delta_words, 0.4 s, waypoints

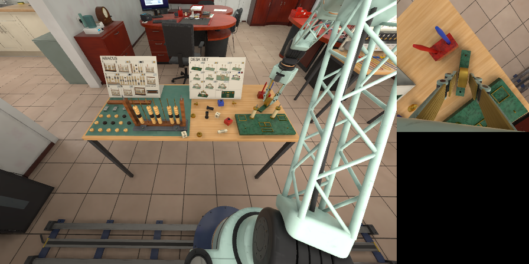R 524 621 795, 0 100 0, 66 0 -75, 41. Base. Camera 1447, 0 79 62, 100 0 0

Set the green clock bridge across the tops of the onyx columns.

R down 2 tipaway 0 close 26 B500500500
